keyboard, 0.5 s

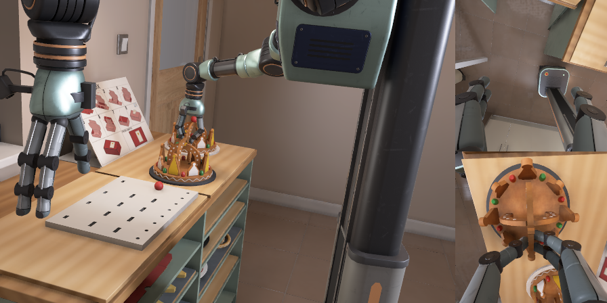R -94 438 1561, -4 100 2, -96 -4 29, 2, tips 0 -10 145, 12 9 146, -12 9 147. L -193 230 557, 0 100 0, 9 0 100, 126, tips 0 75 145, 12 -74 147, -12 -74 147. Base. Camera 573, 3 29 96, 100 -10 0

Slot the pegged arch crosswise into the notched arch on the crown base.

R> f11 s1 x2
